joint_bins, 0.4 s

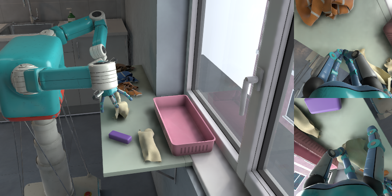R joints 94 49 -87 131 70 -80 15, 386 -125 122, 34 -1 -94, 0 100 -1, 0, tips 0 -6 125, 76 0 122, 0 2 126, -75 0 122. L joints 100 49 -95 130 -108 73 106, 387 123 117, 32 0 -95, 95 -1 32, 0, tips 0 5 123, 5 0 125, 0 -6 125, -9 0 125. Torso joints 384. Base. Camera 335 -1285 768, 15 87 -47, 98 -18 -1

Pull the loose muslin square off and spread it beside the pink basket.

116 118 117 145 105 122 155 0 128 128 128 128 128 128 128 128 128 128 128 128 117 118 118 145 103 133 157 0 128 128 128 128 128 128 128 128 128 128 128 128 128 128 128 128
